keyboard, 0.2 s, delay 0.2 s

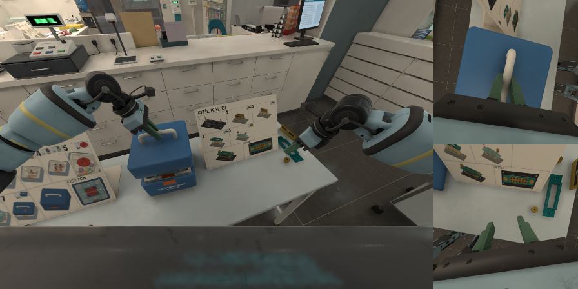R 282 401 362, -24 93 28, 76 0 65, 50. L -217 363 390, 38 92 12, 26 1 -96, 15. Base. Head 0 47. Camera 621, 0 73 68, 100 0 0

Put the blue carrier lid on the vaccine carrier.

L> a1 f4 w1 k1 e1 j1 x8
